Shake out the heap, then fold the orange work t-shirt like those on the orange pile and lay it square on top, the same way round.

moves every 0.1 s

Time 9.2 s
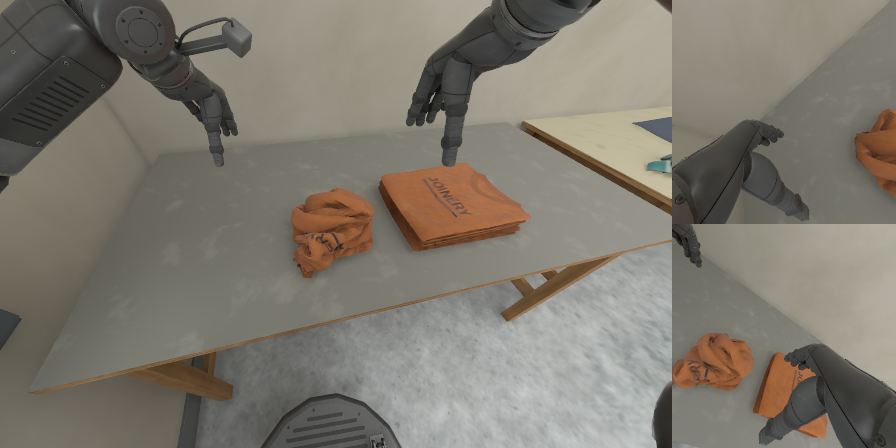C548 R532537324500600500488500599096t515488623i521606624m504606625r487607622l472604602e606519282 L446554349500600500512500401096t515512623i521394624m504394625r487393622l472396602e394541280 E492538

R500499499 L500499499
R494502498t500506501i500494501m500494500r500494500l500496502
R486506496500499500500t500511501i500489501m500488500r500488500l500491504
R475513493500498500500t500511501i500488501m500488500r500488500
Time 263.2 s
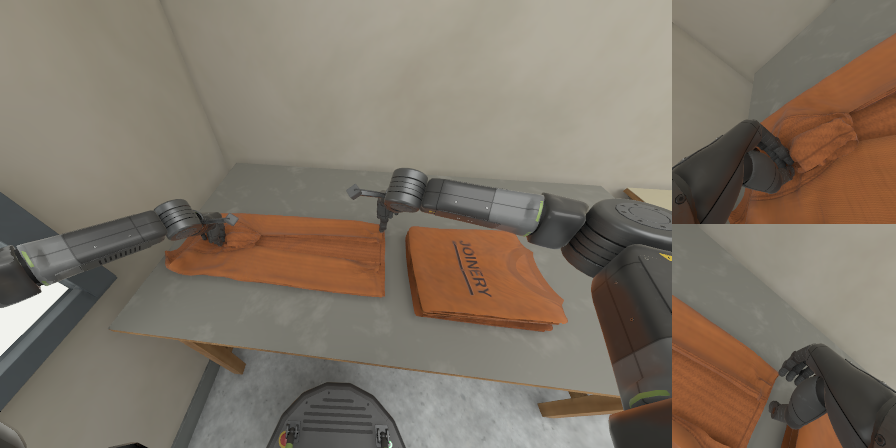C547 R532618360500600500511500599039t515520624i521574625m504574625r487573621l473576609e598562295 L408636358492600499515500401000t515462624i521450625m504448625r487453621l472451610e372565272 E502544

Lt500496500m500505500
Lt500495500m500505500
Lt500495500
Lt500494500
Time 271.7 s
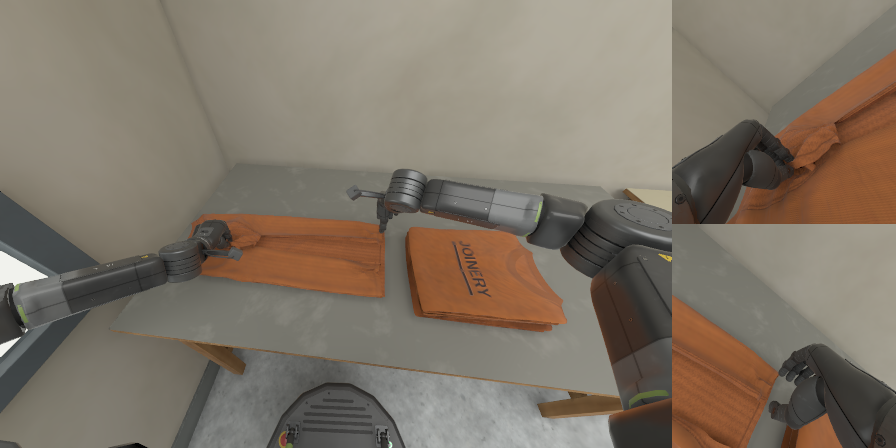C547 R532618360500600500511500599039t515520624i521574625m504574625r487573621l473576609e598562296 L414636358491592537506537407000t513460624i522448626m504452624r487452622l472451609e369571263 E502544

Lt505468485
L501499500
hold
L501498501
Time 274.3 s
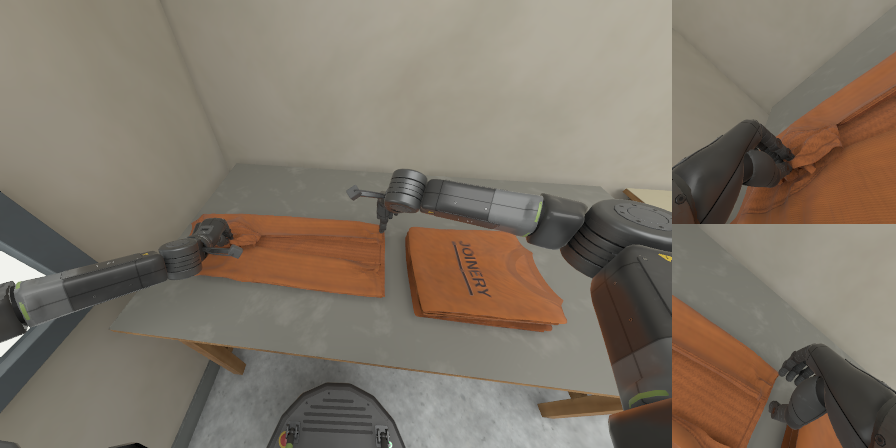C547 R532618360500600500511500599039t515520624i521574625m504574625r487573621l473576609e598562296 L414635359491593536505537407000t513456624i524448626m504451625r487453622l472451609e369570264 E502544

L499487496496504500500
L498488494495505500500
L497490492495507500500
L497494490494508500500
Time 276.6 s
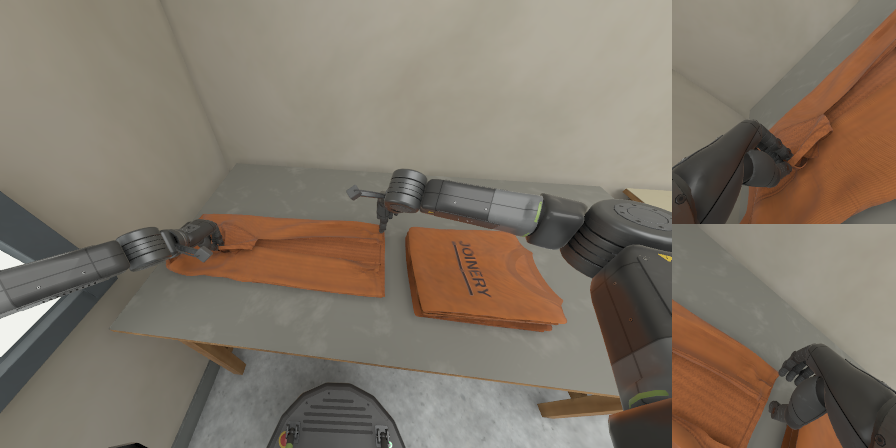C547 R532618360500600500511500599039t515520624i521574625m504574625r487573621l473576609e598562296 L410633350497598520482519404000t513456624i524448626m504451625r487453622l472451609e365562256 E502544

L500509499
L500506499499500501500
hold
hold
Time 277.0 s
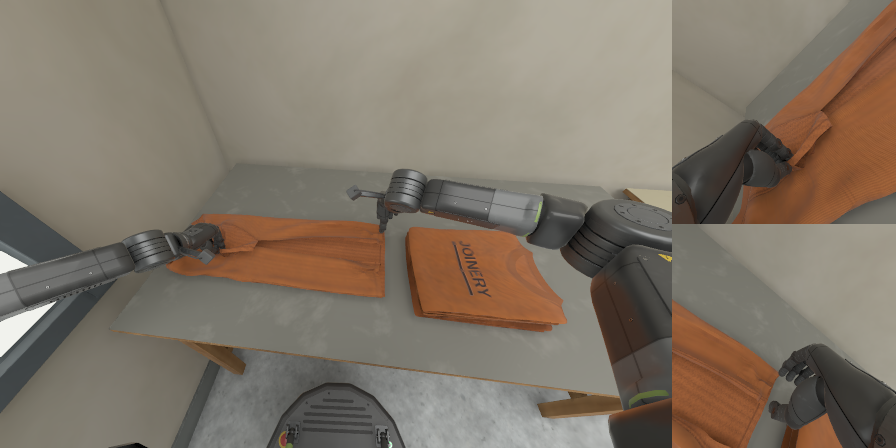C547 R532618360500600500511500599039t515520624i521574625m504574625r487573621l473576609e598562296 L410636349496598518482517403000t513456624i524448626m504451625r487453622l472451609e365563257 E502544

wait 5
L501498499i495520491
L500497498499500500500t504482492i496512495m500500499r500495501l499495501
L500496498t503504499i498496499m500488501r500487501l498487501
L500495498t503520501i500482499m500478500r499479500l500476500
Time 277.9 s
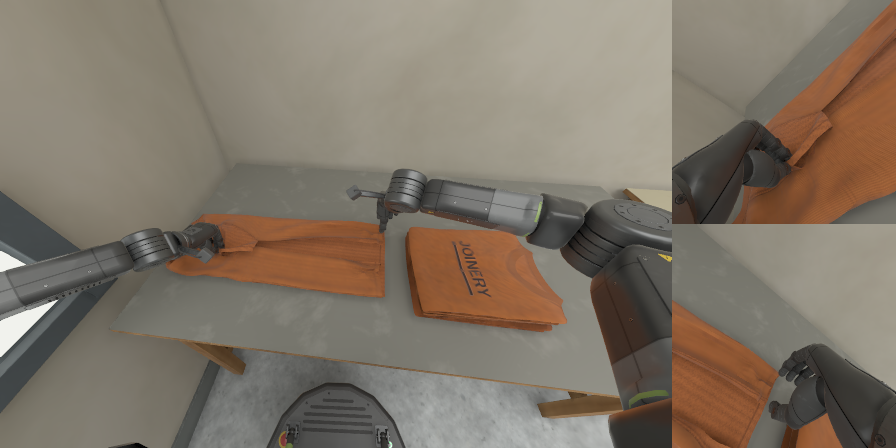C547 R532618360500600500511500599039t515520624i521574625m504574625r487573621l473576609e598562296 L410635349496598518482517403000t512456623i522447626m504447625r487448622l471446610e365563257 E502544

L501496498t504521502i499481500m500481501r500479499l500481500
L501496498t501523501i498484499m500486500l501489499
L500496498499500500500t500511500i499492500r501492500l501494499
L500495498t499505500
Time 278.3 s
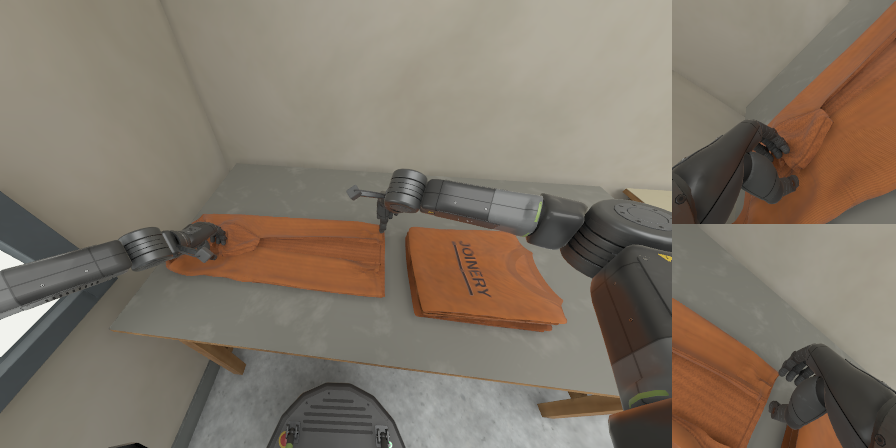C547 R532618360500600500511500599039t515520624i521574625m504574625r487573621l473576609e598562296 L410634349497598517482516403037t515479624i521428625m504427625r487427621l471427609e365562257 E502544

hold
L501496498t500499500
L500495498499500501500t500499500
L500495498
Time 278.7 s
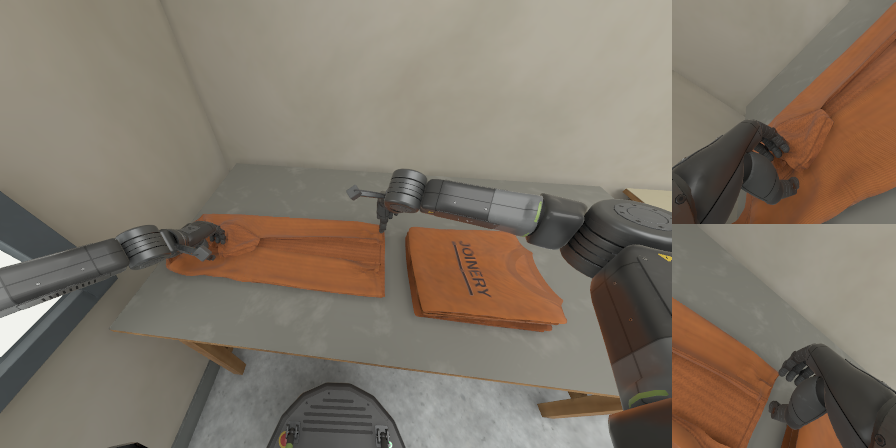C547 R532618360500600500511500599039t515520624i521574625m504574625r487573621l473576609e598562296 L410633348496599516482515403038t515480624i521427626m504427625r488426622l472425609e365562256 E502544

L500496499
L501497498
L501497499
hold
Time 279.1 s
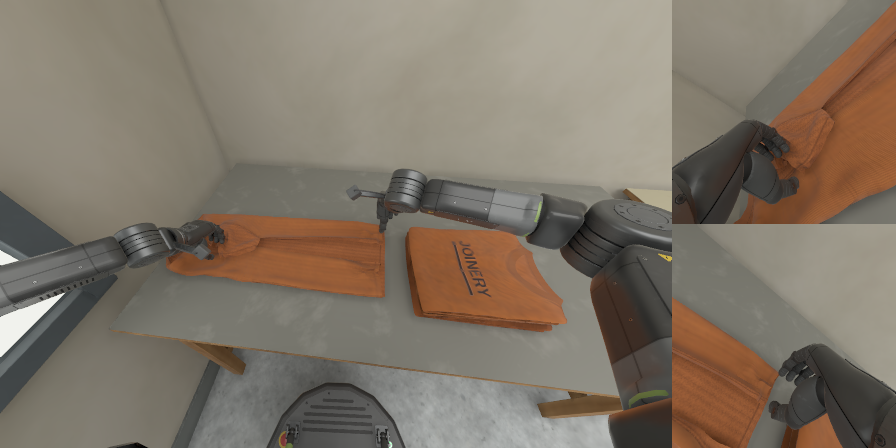C547 R532618360500600500511500599039t515520624i521574625m504574625r487573621l473576609e598562296 L409632348496599515482514403038t515480625i521427626m504427625r488426622l472425609e365561256 E502544

L501498499
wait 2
L500494500499498500500
L500490501498497500500
L500484502498495500500
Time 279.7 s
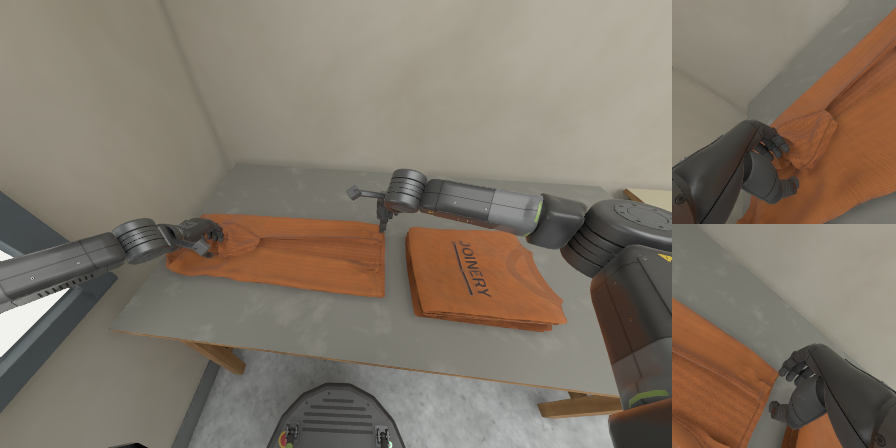C547 R532618360500600500511500599039t515520624i521574625m504574625r487573621l473576609e598562296 L409630349496599514485513402038t515480625i521427626m504427625r488426622l472425609e365561256 E502544

L499480503497494501500
L498478504497493501500
L499478504497493500500
L499483503497494500500e502494507
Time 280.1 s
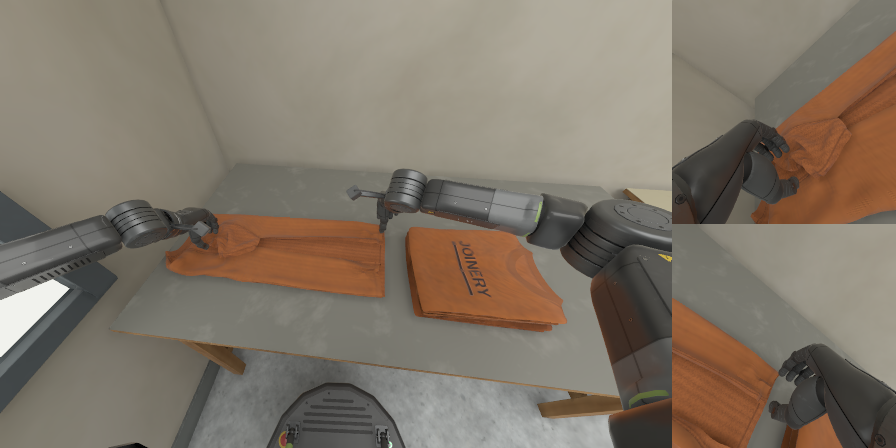C547 R532618360500600500511500599039t515520624i521574625m504574625r487573621l473576609e598562296 L408622350494599509494509401038t515480625i521427626m504427625r488426622l472425609e365560258 E502544

L499487502498495500500
L500492501
hold
hold
hold
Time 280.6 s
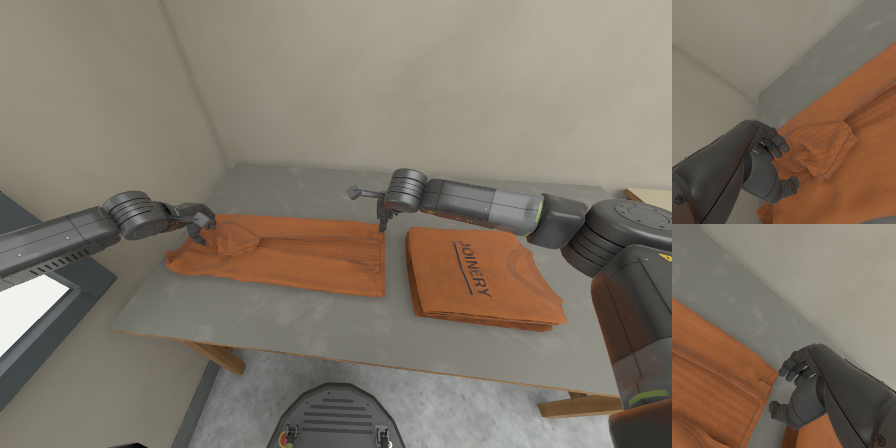C547 R532618360500600500511500599039t515520624i521574625m504574625r487573621l473576609e598562296 L408619351494600507498507400038t515480625i521427626m504427625r488426622l472424609e365558259 E502544

B499499503
B497494511
B494487522
B491480534
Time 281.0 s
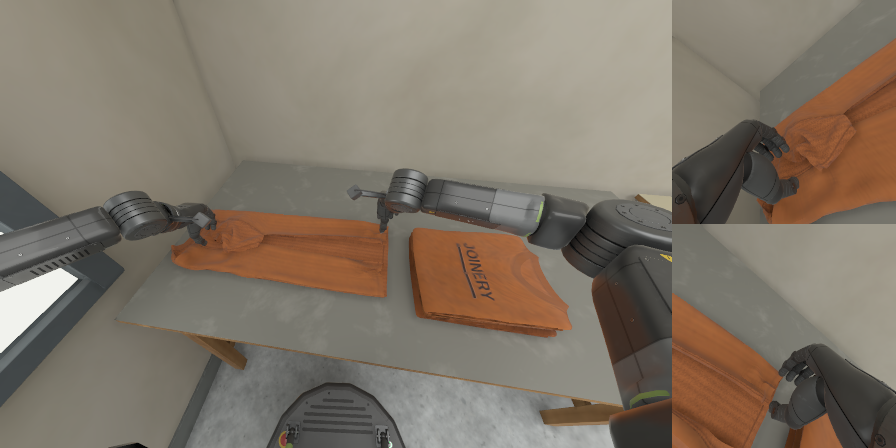C547 R532618360500600500511500599039t515520624i521574625m504574625r487573621l473576609e599562294 L408620350494600507498507400038t515480625i521427626m504427625r488426622l472424609e366558261 E502544

L503496497500500501500 B488475545
L502497498 B486469555
B484464563
B483460570
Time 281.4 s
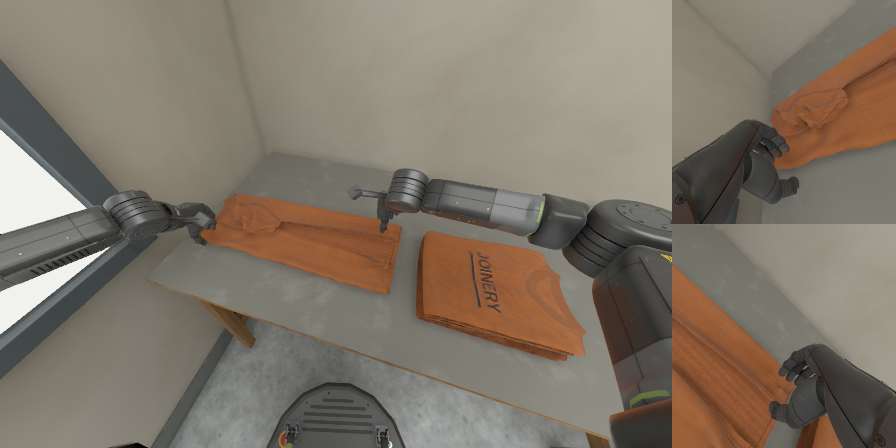C547 R532618360500600500511500599039t515520624i521574625m504574625r487573621l473576609e598562294 L408619351493600507498507400038t515480625i521427626m504427625r488426622l472424609e365558264 E502544

B482458574
B481456578
B480455580
B481454580
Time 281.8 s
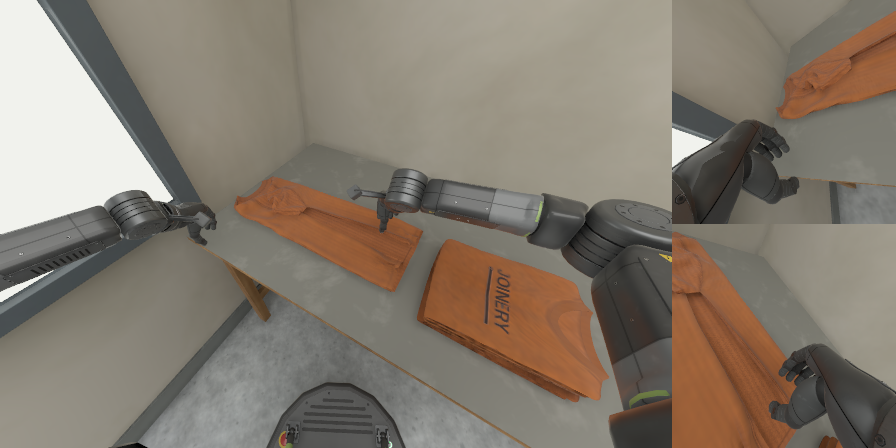C547 R532618360500600500511500599039t515520624i521574625m504574625r487573621l473576609e598562294 L408619351493600507498507400038t515480625i521427626m504427625r488426622l472424609e365558265 E502544

B481456576
B482459572
B484463567
B486467559
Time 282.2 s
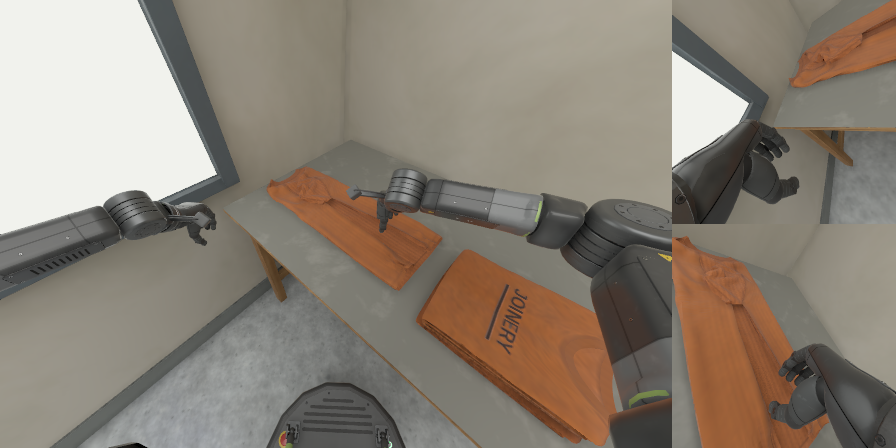C547 R531618361500600500511500599039t515520624i521574625m504574625r487573621l473576609e597562295 L407619351493600507498507400038t515480625i521427626m504427625r488426622l472424609e364558264 E502544

B487472550
B489478539
B492484528
B496491516
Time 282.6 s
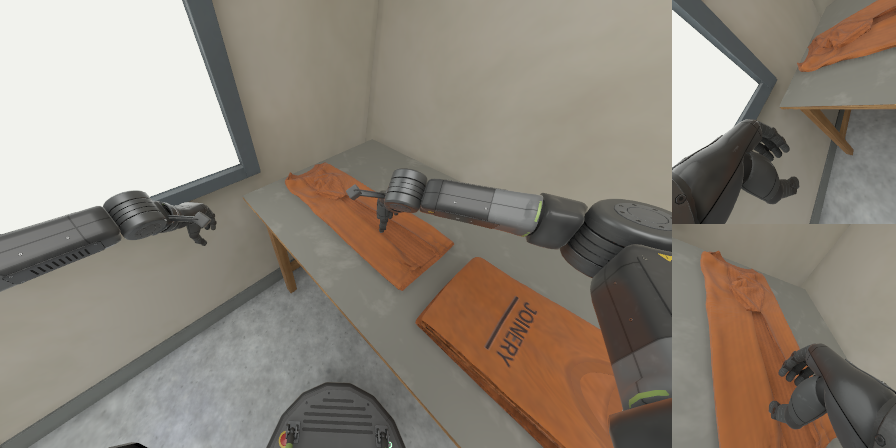C547 R531618361500600500511500599039t515520624i521574625m504574625r487573621l473576609e597562296 L407619351493599507498507400038t515480625i521427626m504427625r488426622l472425609e365558261 E502544

hold
hold
hold
hold
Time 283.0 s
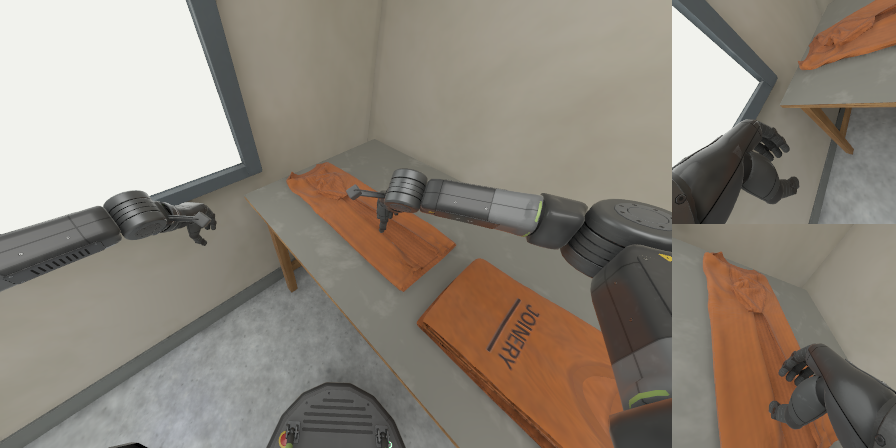C547 R532618360500600500511500599039t515520624i521574625m504574625r487573621l473576609e598562295 L408620351493600507498507400038t515480625i521427626m504427625r488426622l472424609e366558259 E502544

hold
E499500
E486502
E459507
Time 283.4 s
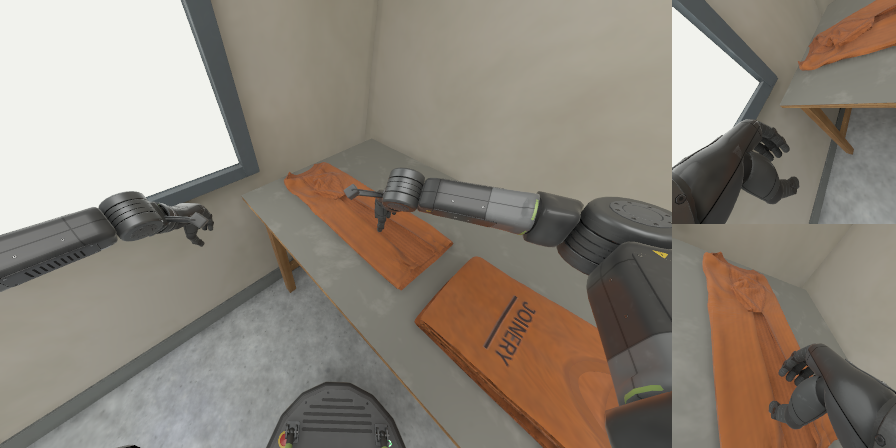C547 R528618361500600500509500600039t515520624i521574625m504574625r487573621l473576609e596562298 L404619348493600507500507400038t515480625i521427626m504427625r488426622l472424609e365558256 E500544

E430512
E414514
E420513
E446509
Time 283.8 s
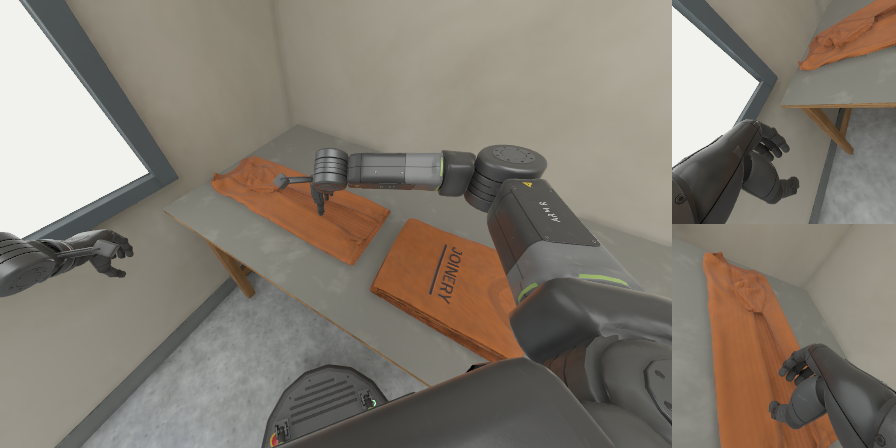C550 R483617364500600500476500597039t515520624i521574625m504574625r487573621l473576609e567560327 L370618312491600504533507406038t515480625i521427626m504427625r488426622l472424609e362557212 E482547

hold
hold
hold
hold
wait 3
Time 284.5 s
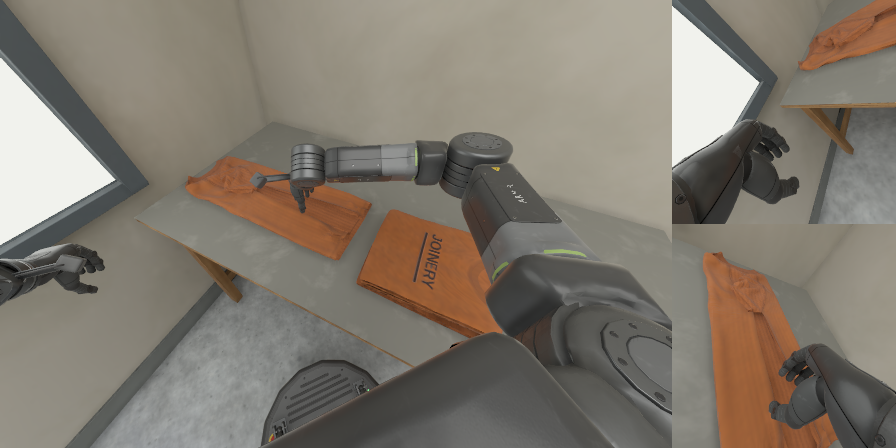C551 R474617363500600500470500595039t515520624i521574625m504574625r487573621l473576609e561560331 L365618304491600504538507408038t515480625i521427626m504427625r488426622l472424609e364557203 E478548

R500499499499500501500
R499500497498501502500
R497502495496502504500
R494504491493503506500e500500500
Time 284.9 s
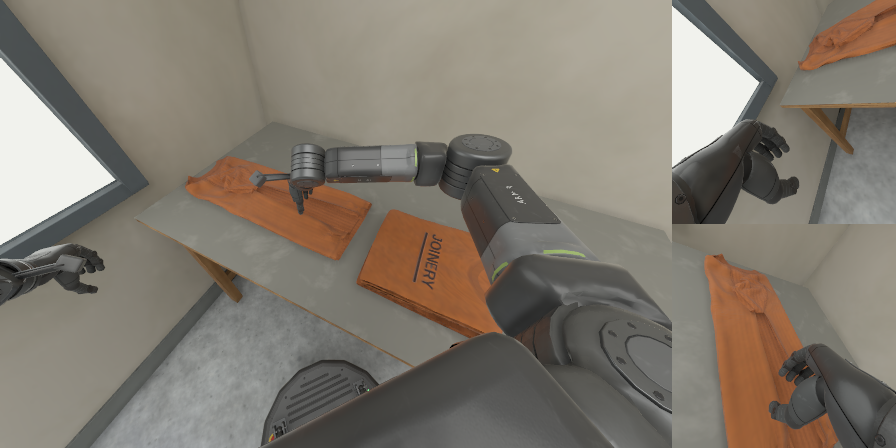C551 R473617362496600496472503596039t515520624i521574625m504574625r487573621l473576609e561561331 L365618304491600504538507408038t515480625i521427626m504427625r488426622l472424609e364557203 E478548

R491505489491505509500e500498500
R489505486488506511500e500499500
R486505484485508513500e500501500
R484505482483510515500e500501500
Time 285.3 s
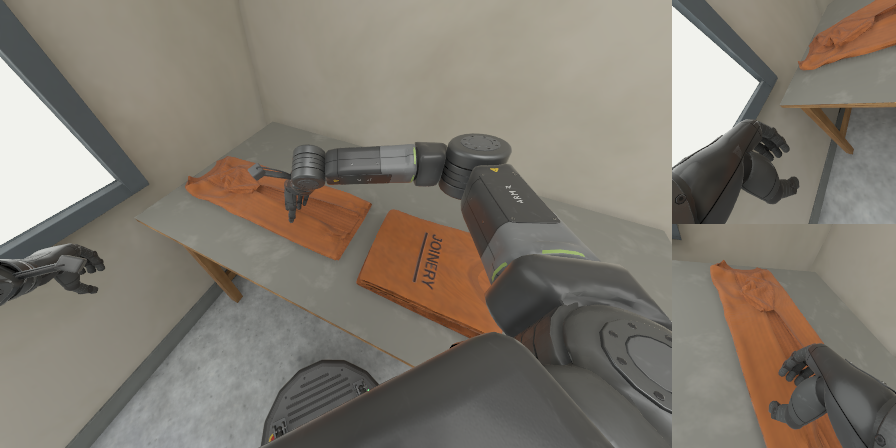C551 R467620356479596479480517596039t515520624i521574625m504574625r487573621l473576609e561561331 L365618304491600504538507408038t515480625i521427626m504427625r488426622l472424609e364557204 E478548

R481503480480512517500e500501500
R480500479477514518500e500501500
R478498479474517519500e500502500
R476494480471520521500e500502500
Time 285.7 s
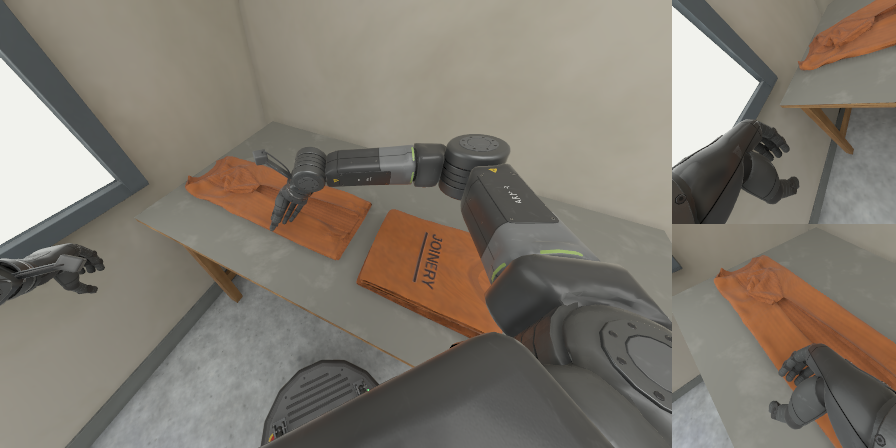C551 R456619346449575458492545589039t515520624i521574625m504574625r487573621l473576609e561561331 L365618304491600504538507408038t515480625i521427626m504427625r488426622l472424609e364557203 E478548

R475490483469522521500e499501500
R476485487466525521500e501503499
R476481492463528521500e501503499
R478479499459531522500e500502500
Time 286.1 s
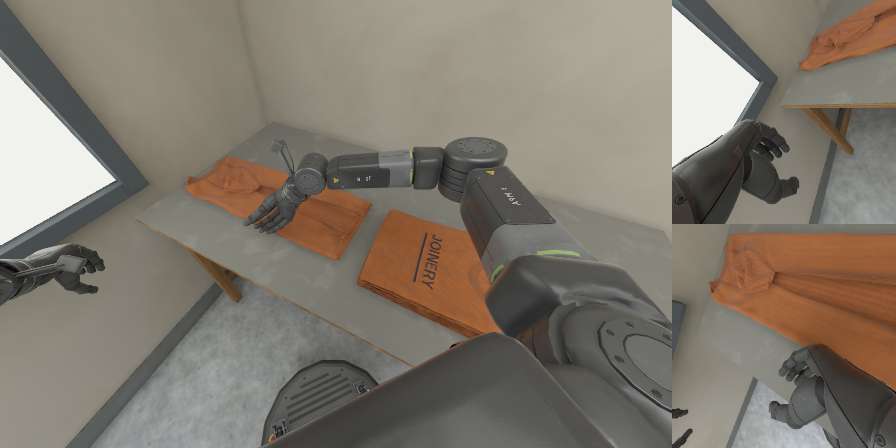C551 R444612342416532456501581558039t515520624i521574625m504574625r488573621l473576609e561562331 L365618304491600504538507408038t515480625i521427626m504427625r488426622l472424609e364557204 E478548

R480477507456533522500e500502500
R483476517454535522500e500503500
R488477526452536522500e501504499
R494481534451538521500e501504499
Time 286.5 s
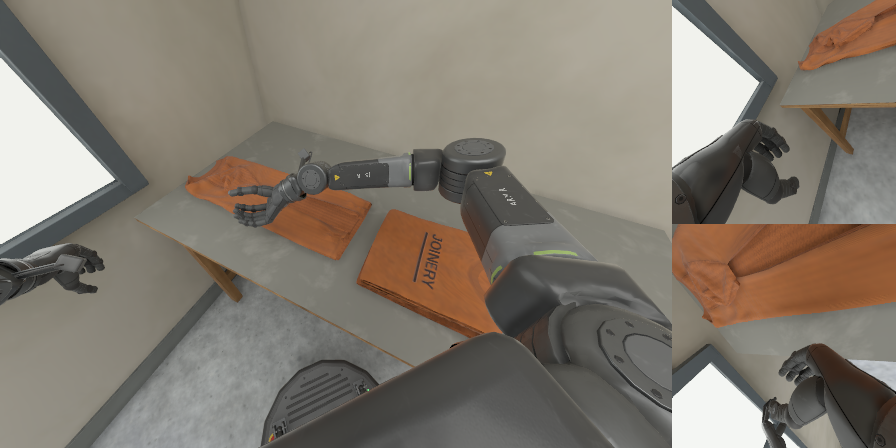C551 R437601352401486499486599499039t515520624i521574625m504574625r487573621l473576609e561563331 L365618304491600504538507408038t515480625i521427626m504427625r488426622l472424609e364557204 E478548

R501484542450539522500e501504499
R508489547449540522500
R516494550451539522500
R523496549454538523500
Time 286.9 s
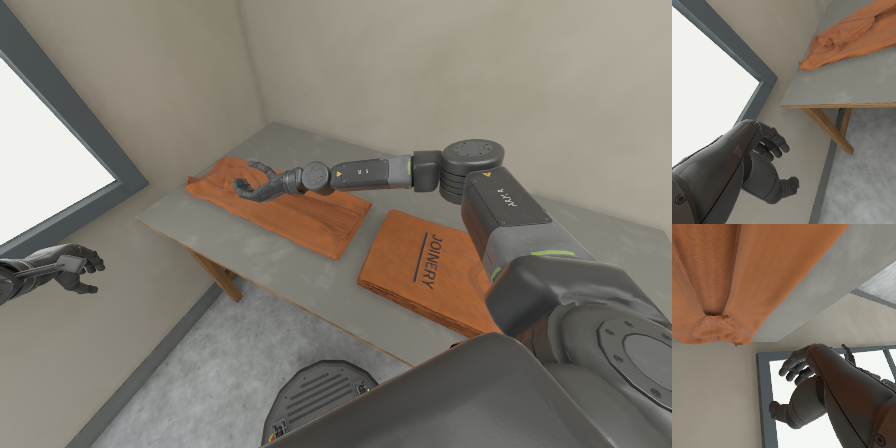C551 R442597374426481564444570456039t515520624i521574625m504574625r487573621l473576609e561563331 L365618304491600504538507408038t515480625i521427626m504427625r488426622l472424609e364557204 E478548

R529500545458536522500
R532499540462534519500e507497499
R534497534467530517500e509495499
R534495527472526514500e511493499
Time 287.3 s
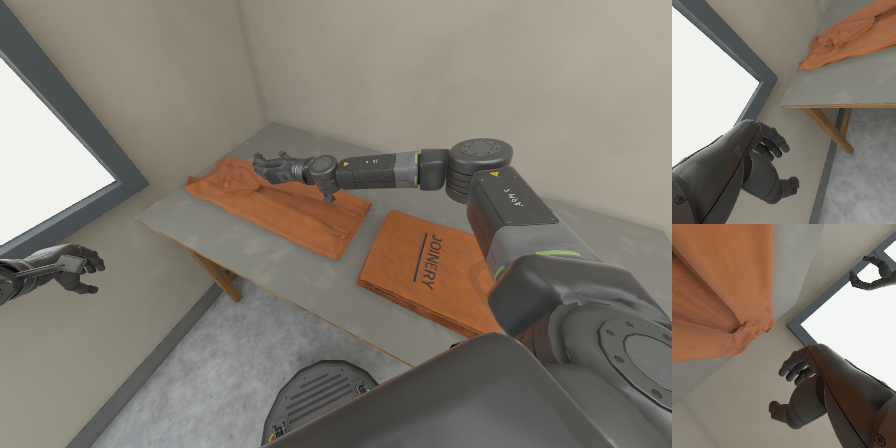C551 R456598391465508593411528464039t515520624i521574625m504574625r487573621l473576609e564563330 L365618304491600504538507408038t515480625i521427626m504427625r488426622l472424609e364557203 E478548

R534494520477522511500e513492499
R534492514479519508500e515490498
R534491510481516506500e519491496
R534492506481513505500e520492495
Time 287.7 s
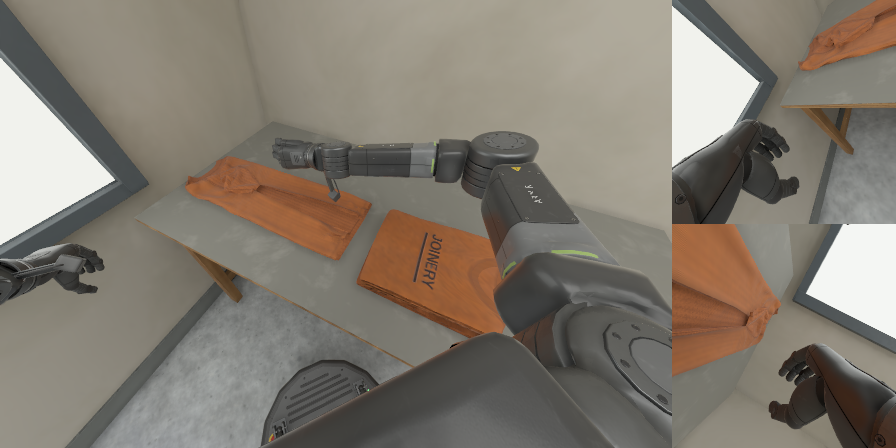C551 R471596397488533594402509484039t515520624i521574625m504574625r488573621l473576609e570559329 L365618304491600504538507408038t515480625i521427626m504427625r488426622l472424609e364557203 E478548

R536496504481511505500e522494494
R538499502481511505500e523495493
R540505501479512506500e523497492
R541510499478512506500e523499491
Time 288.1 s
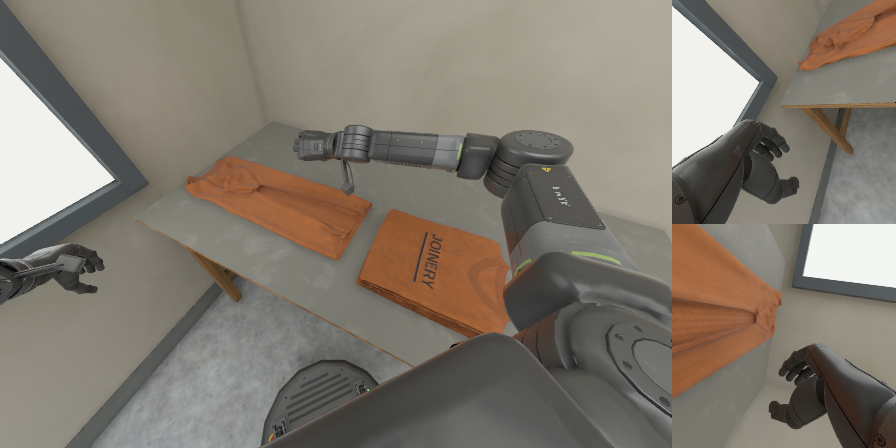C551 R486598397498558582400499499039t515520624i521574625m504574625r488573621l473576609e579557326 L365618304491600504538507408038t515480625i521427626m504427625r488426622l472424609e364557203 E478548

R542512498477512507500e523500490
R541515495477513507500e521501490
R540515493477513507500e521501489
R537514491478513508500e521502488
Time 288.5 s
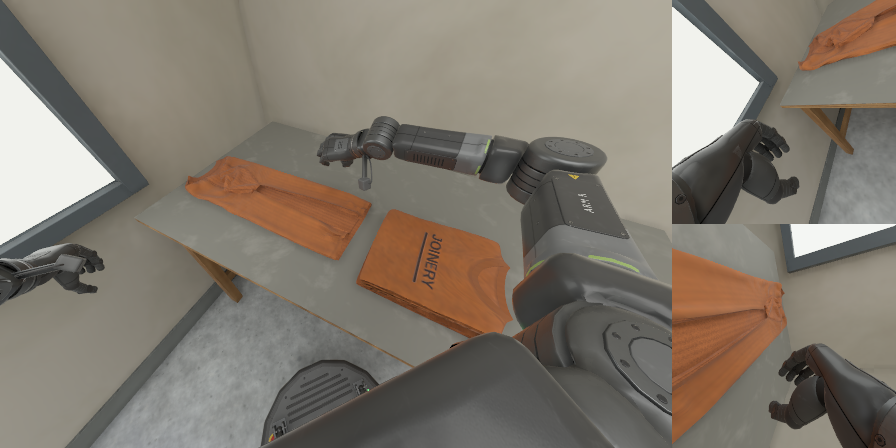C551 R503605394504581559402492518039t515520624i521574625m504574625r488573621l473576609e588557322 L365618304491600504538507408038t515480625i521427626m504427625r488426622l472424609e363557203 E478548

R535512490479512508500
R532511489480511508500
R529508489481510508500
R525506489483509508500
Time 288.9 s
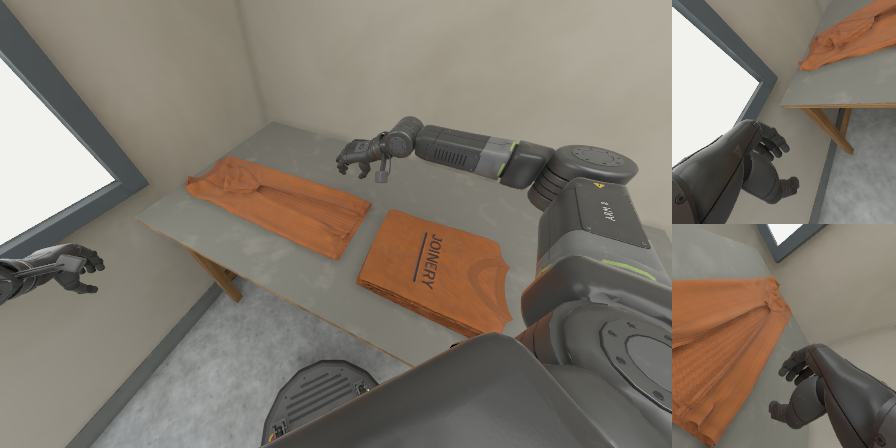C551 R515610389501594534407488535039t515520624i521574625m504574625r488573621l473576609e596558317 L365618304491600504538507408038t515480625i521427626m504427625r488426622l472424609e363557203 E478548

R522504489485508508500
R519502490486508507500
R517501491488507506500
R514500492490505505500
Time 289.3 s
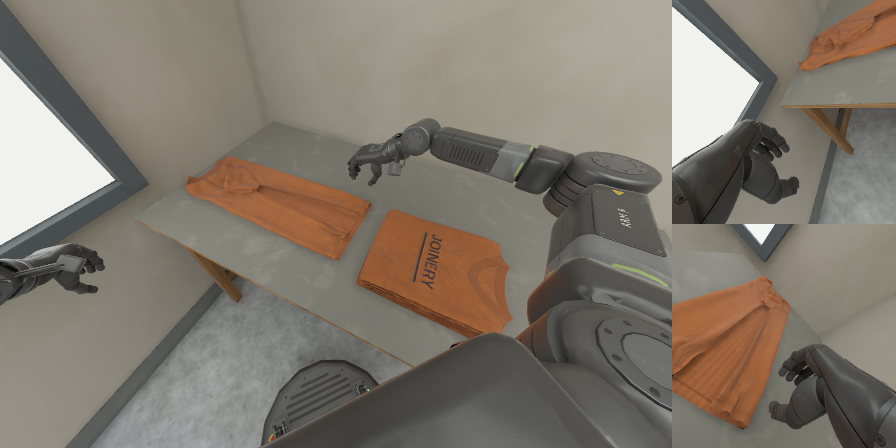C551 R522612385494598517413486547039t515520624i521574625m504574625r488573621l473576609e601558313 L365618304491600504538507408038t515480625i521427626m504427625r488426622l472424609e363557203 E478548

R511499492492504505500
R508498494493504504500
R506498495495503503500
R505499497496502502500
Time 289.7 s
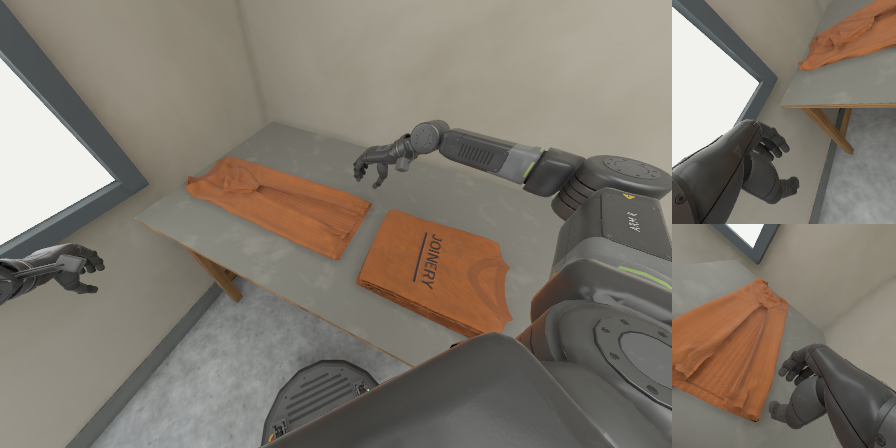C551 R525611382489599509416486552039t515520624i521574625m504574625r488573621l473576609e604558311 L365618304491600504538507408038t515480625i521427626m504427625r488426622l472424609e363557204 E478548

R503499498
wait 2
R500499499
hold
R499499499
hold
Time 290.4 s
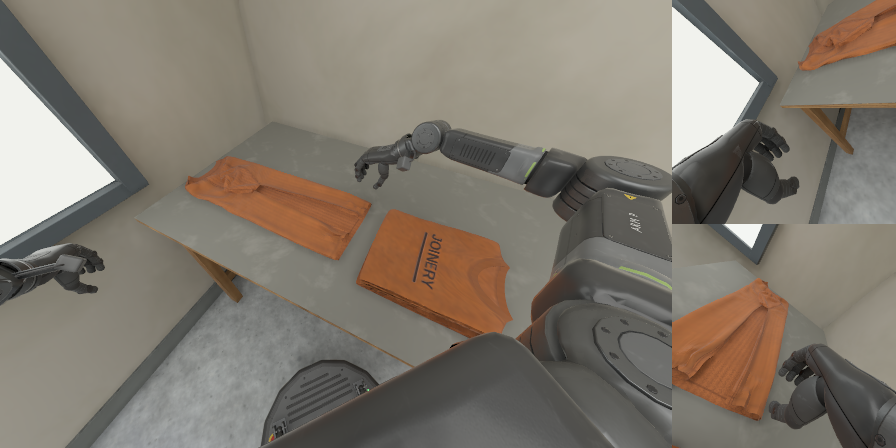C551 R525611382489599507416487553039t515520624i521574625m504574625r488573621l473576609e604558311 L365618304491600504538507408038t515480625i521427626m504427625r488426622l472424609e363557204 E478548

hold
R500499499
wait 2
R501500499t500498500i500502500m500502500r500502500l500502500 L508498504500499500500t500502500i500498500m500498500r500498500l500498500
R501501499500500501500 L518497510501498500500
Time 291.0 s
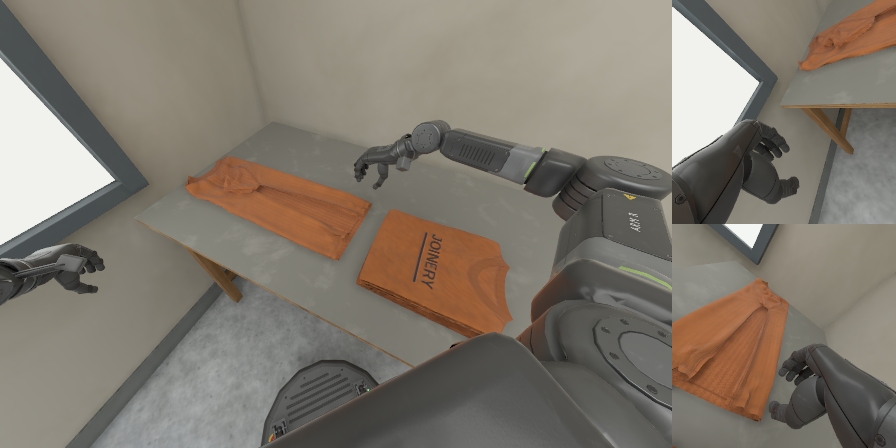C551 R525611382489599507416487553039t515520624i521574625m504574625r487574621l473576609e604558311 L366618305491600504539507408039t515480625i521426626m504426625r488426622l472424609e363557204 E478548

R500502500r500502500 L530495518501497499500
R501502500 L537494522501496499500
R500503500 L541494524502496499500
R501503500 L543495523502496499500
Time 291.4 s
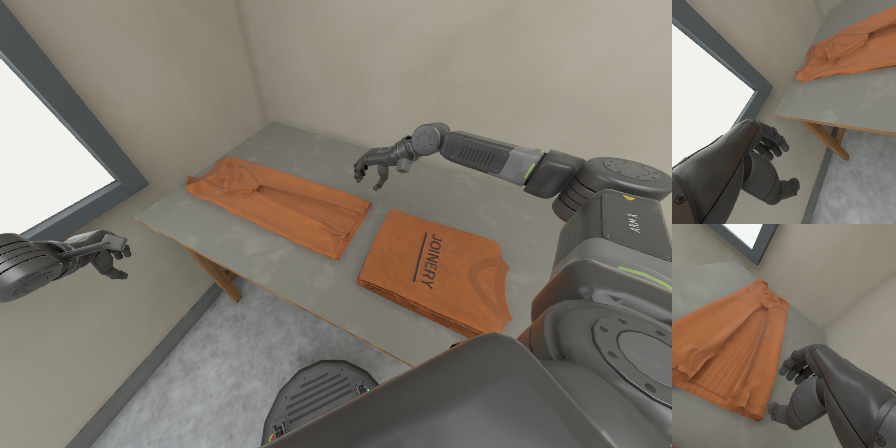C551 R525613382488599507416486553042t515518624i521576625m504576625r487576622l473578609e604559310 L380616313492600505543508410042t515481625i521425626m504425625r488424622l472423609e363559216 E478548

R500503499 L543495521501496499500e506503540
R500503499 L544495521501496499500e508502542
R500503499 L543496520502496499500e511504542
R500503499 L544497519502496499500e514507542
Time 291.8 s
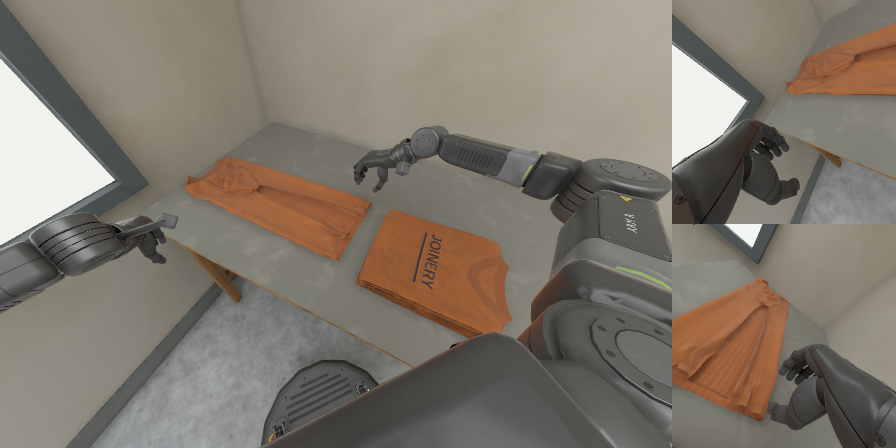C551 R525615382488599507416486553042t515518624i521576625m504576625r487576622l473578609e604559311 L397615322493600507549509413042t515481625i521425626m504425625r488424622l472423609e367561232 E478548

R500502499 L545497517502496499500e517505543
R500503499 L545497516501496499500
R500503499 L546498515501496499500
R500503499 L546499515501496499500
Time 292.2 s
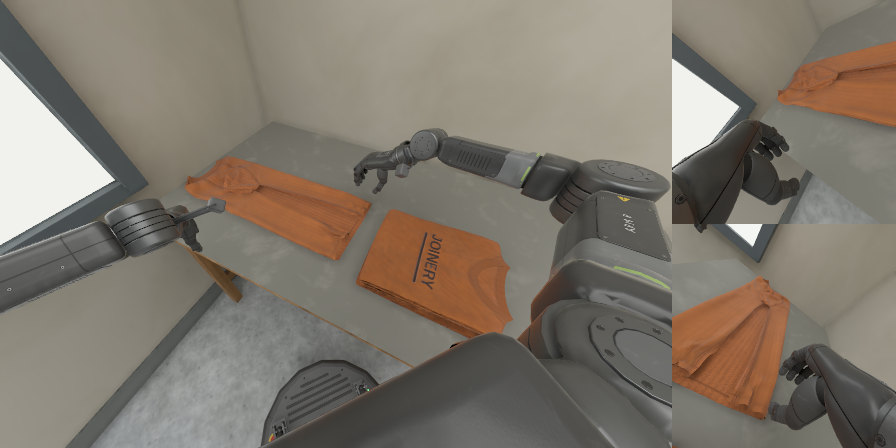C551 R525616382488599507416486553042t515518624i521576625m504576625r487576622l473578609e603560310 L416614329494599508554510416042t515481625i521425626m504425625r488424622l472423609e374563249 E478548

R500503499 L546500514501496500500
R500502499 L546499513501497501500e531505539
R500502499 L547500511501497501500e533503537
R500502499 L546500510501497500500e535504534
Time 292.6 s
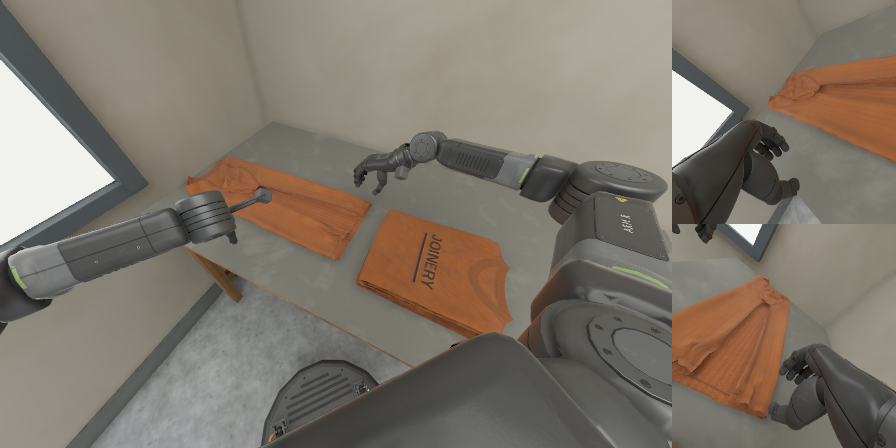C551 R525618382488599507416486553042t515518624i521576625m504576625r487576622l473578609e603560310 L435614335493599509558511419042t515481625i521425626m504425625r488424622l472423609e387566265 E478548

R499502498 L547501509501497500500e537506532
R499502499 L546501508501497500500e540506530
R499502499 L547502507501497500500e543506528
R500502499 L547502506501497500500e544505525
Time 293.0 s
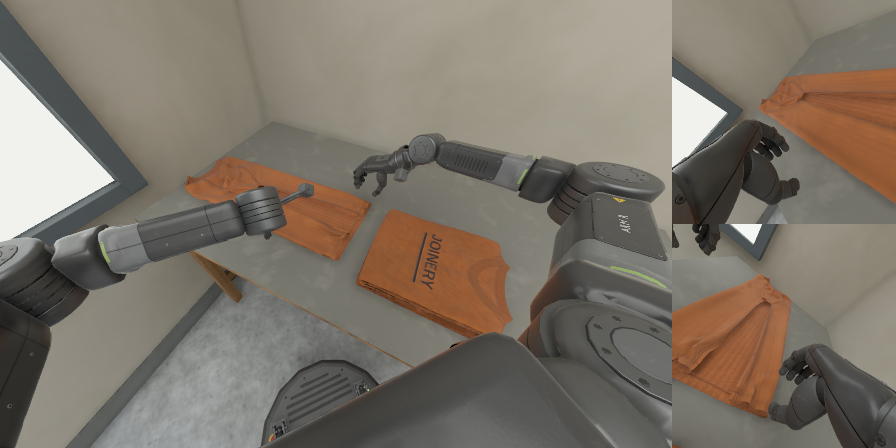C551 R525619382488599507416486553042t515518624i521576625m504576625r487576622l473578609e603561310 L454615339492599510562512422042t515481625i521425626m504425625r488424622l472423609e403568277 E478548

R500503498 L548503505501498501500e545505522
R500504498 L548503504501498501500e547505519
R499505499 L548503502501497500500e548506516
R499505499 L547504500501497500500e548506513
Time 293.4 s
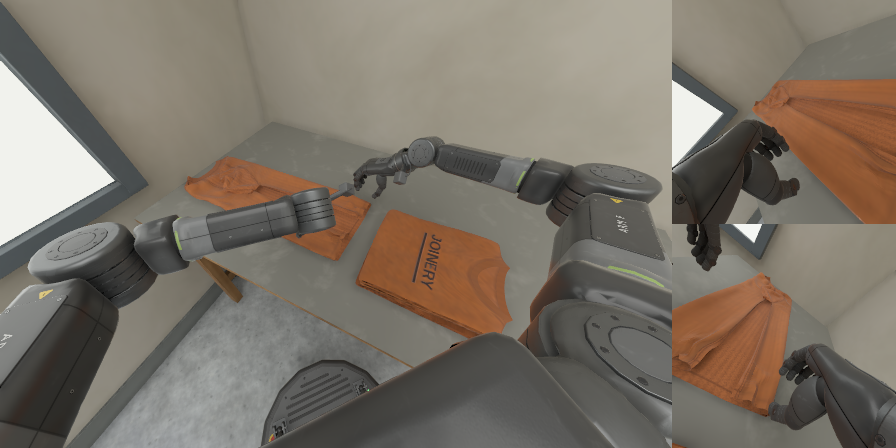C551 R525622382488599507416486553042t515518624i521576625m504576625r487576622l473578609e602561311 L474617341491599510564514425042t515481625i521425626m504425625r488424622l472423609e421570285 E478548

R500508498 L546509498500497500500e547508509
R500509498 L544513496500497500500e547509505
R500512499 L542520494e545512501
R500513499 L537525493501498500500e540514498
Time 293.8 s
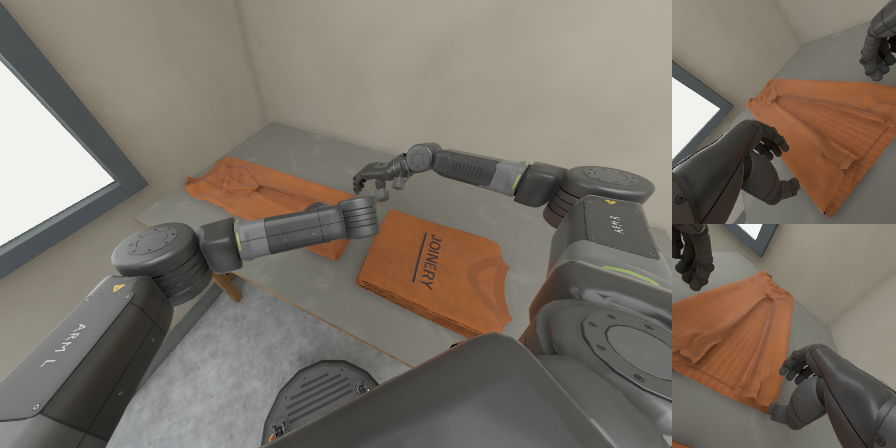C551 R525626382488599507416486553042t515518624i521576625m504576625r487576622l473578609e602563311 L492622340490599510567514427042t515481625i521425626m504425625r488424622l472423609e440574288 E478548

R501513499 L529524493
R500509499 L520517494
R499504499 L511508496
L503502498
